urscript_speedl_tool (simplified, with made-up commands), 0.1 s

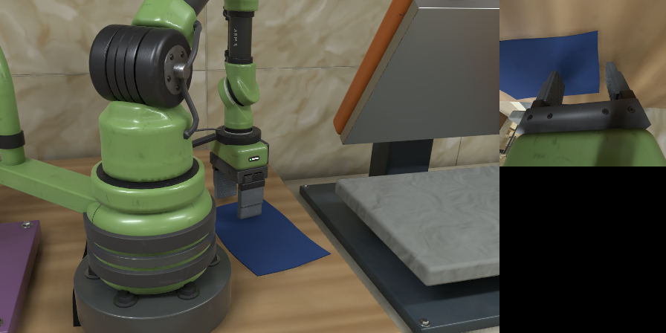R -11 346 703, 0 100 -1, -50 0 86, 69. Camera 369, 1 38 92, 100 -3 0

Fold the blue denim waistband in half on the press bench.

speedl(in_tool([0.002, 0.003, 0.019, 0.00, 0.00, 0.00]), a=5)
rq_move(68)
